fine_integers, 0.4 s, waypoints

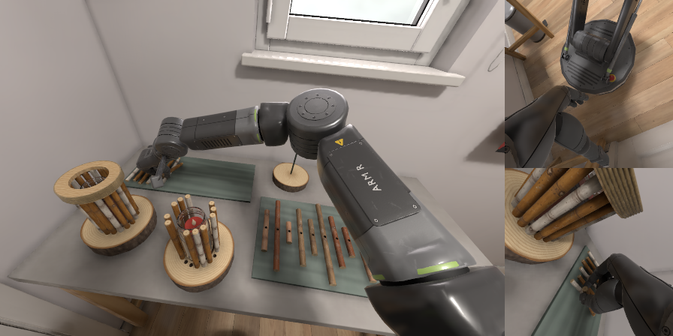R 649 33 862, 34 -18 -92, 47 88 0, 2, tips 15 34 125, 16 58 126, 6 44 72, -10 41 64, -22 40 58. L 220 263 639, 16 45 -88, 38 79 48, 96, tips 15 12 123, 21 -106 124, 4 -106 125, -13 -107 122, -28 -104 102. Base. Head -24 32. Camera 158 -35 1271, 67 -35 -65, -40 -91 7
64905,3345,86151,6652,26776,-1364,165,1499,3415,12481,1577,5783,12570,636,4376,7203,-956,4084,6385,-2169,3965,5762,22015,26253,63888,6380,29159,7592,9600,1510,1198,12309,2107,-10567,12423,399,-10621,12530,-1252,-10691,12154,-2812,-10438,10221,0,0,0,-4231,5577

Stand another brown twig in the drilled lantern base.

69231,1082,92106,5640,22678,-2461,0,1531,3811,12471,1602,5473,12510,632,4364,7229,-958,4042,6424,-2150,3917,5808,22020,26260,63899,6378,29155,7604,9600,1510,1198,12309,2107,-10564,12424,399,-10617,12530,-1252,-10691,12154,-2812,-10437,10222,-13,6,-1,-4229,5578
